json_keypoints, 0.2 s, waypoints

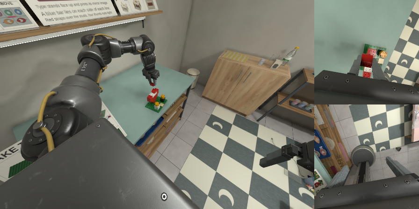R 347 -154 350, 0 0 -100, 0 -100 0, 110. L 595 517 169, 21 3 -98, 17 -99 0, 31. Base. Head 40 47. Camera 111 75 644, 52 43 -74, 64 -77 1
{"right": {"points": [346.2, -154.2, 469.7, 346.5, -89.4, 349.6, 346.6, -219.4, 349.8]}, "left": {"points": [570.6, 513.3, 286.3, 599.7, 492.0, 169.0, 591.2, 542.0, 168.8]}, "base": [0.0, 0.0, 0.000], "head": [0.698, 0.819]}

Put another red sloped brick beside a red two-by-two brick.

{"right": {"points": [346.2, -153.7, 469.5, 346.4, -88.9, 349.5, 346.5, -218.9, 349.6]}, "left": {"points": [589.3, 494.6, 274.0, 615.4, 489.6, 156.5, 611.7, 509.4, 156.6]}}
